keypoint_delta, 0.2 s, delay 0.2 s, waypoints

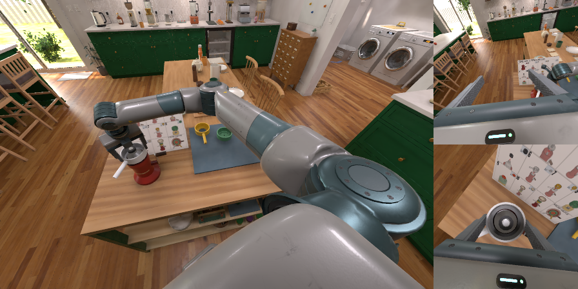R -384 524 419, -20 96 22, 75 0 66, 101. L -557 104 143, -31 47 83, 94 3 34, 128. Base. Head -36 48. Camera 720, 0 75 67, 100 0 0

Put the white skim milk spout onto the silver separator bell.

R500512499508500508493500495 L500500500501500500501499500 B500500500 E501500
